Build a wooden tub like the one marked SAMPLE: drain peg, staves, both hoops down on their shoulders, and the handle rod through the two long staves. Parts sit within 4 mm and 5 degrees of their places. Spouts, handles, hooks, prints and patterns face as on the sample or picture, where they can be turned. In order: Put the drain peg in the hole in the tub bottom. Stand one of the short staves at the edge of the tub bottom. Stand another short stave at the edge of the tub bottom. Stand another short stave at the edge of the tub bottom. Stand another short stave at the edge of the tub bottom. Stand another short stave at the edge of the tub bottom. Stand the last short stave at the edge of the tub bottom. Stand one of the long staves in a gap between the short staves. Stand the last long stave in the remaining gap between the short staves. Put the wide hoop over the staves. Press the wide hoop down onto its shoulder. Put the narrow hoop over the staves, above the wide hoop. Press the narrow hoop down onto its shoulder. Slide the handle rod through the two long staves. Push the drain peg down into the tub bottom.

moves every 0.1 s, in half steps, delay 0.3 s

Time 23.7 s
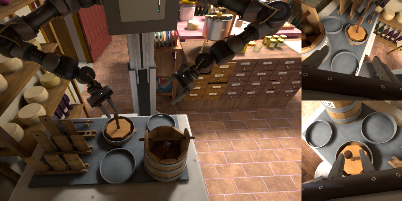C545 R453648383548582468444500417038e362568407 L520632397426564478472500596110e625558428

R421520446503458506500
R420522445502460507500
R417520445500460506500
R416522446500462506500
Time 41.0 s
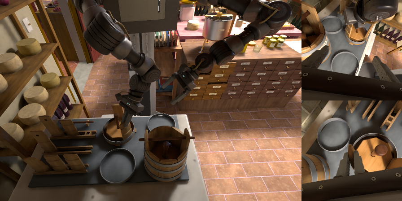C545 R467659374461582458427501569012e464553385 L519632397426564478472500596110e625559428

R500500500500500500500
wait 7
R500500500500500500520
hold
hold
R499500501
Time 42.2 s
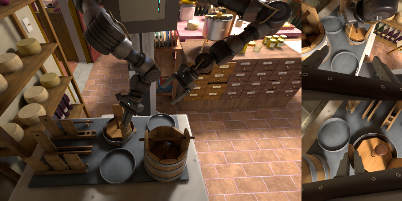C545 R467659374461582458427501569011e464553385 L519632397426564478472500596110e625559428

hold
hold
R499496499
R499476499
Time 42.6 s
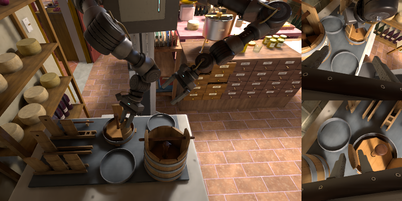C545 R467659374461582458427501569031e464554385 L519632397426564478472500596110e625559428

R496456499501502499500
R479456493510506490500
R460468486521512481500
R446480481525514474500
R442488480526516470500e330478468
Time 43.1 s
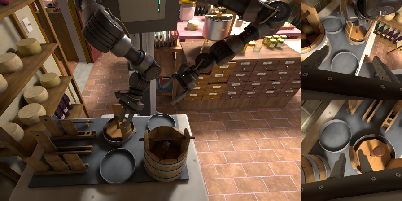C545 R467654374462583459428501569031e460547382 L520632397426564478472500596110e625559428

R440492478525516469500e316500483
R439492477524518470500e320506498
R435492475522518471500e339500514
R432492473522520471500
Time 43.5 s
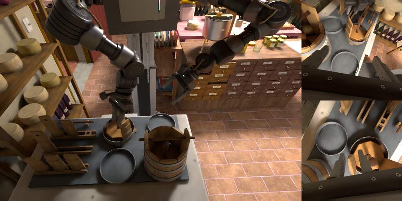C545 R458650371472593475434501575031e438541377 L520632397426564478472500596110e625559428

R423492467519522471500
R415492462515524473500
R403492456511528477500
R399496452507530484500
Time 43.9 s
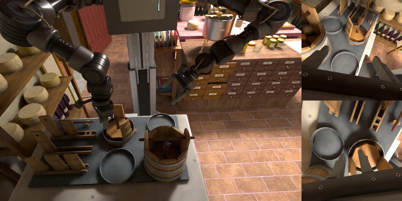C545 R443648365492600495446500584031e399541380 L520632397426564478472500596110e625558428

R393502449501530499500e451496525
R395508448497528511500
R392512445495528520500e493510504
R389516445493526527500e501524501
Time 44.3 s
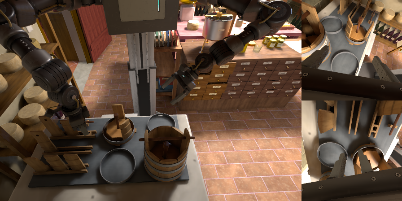C545 R426647357505600502461500592031e383542386 L519632397426564478472500596110e625558428

R387518446493522530500
R387518446495520534500
R390516449495520537500e544540481
R400516453496518535500
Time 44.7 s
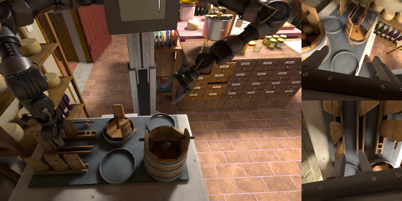C545 R401650345492600499482500598031e381545387 L520632397426564478472500596110e625559428

R420512464496514530500
R444508474497510523500
R472504486
hold
